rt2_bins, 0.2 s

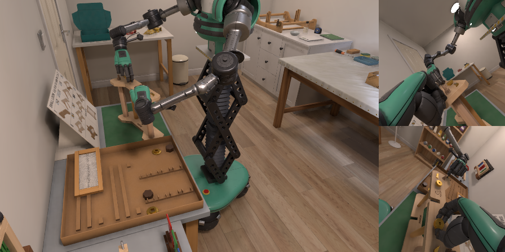R 459 10 248, -3 -1 -100, 3 100 -1, 17, tips 14 31 123, 25 64 125, 7 62 124, -10 40 60, -21 40 54. L 427 243 238, -7 -73 -68, 5 68 -73, 0, tips 21 -44 81, 17 -48 125, 6 -43 75, -10 -40 66, -23 -39 59. Base. Camera 565 1252 750, -27 -80 -54, -95 32 0

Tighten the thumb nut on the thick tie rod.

0 128 128 128 126 128 103 248 128 129 128 127 127 129 128 128 128 128 128 128 128 128 127 128 128 128 128 128 128 255 128 128 128 127 127 128 128 128 128 128 128 128 128 128 128 128 128 128
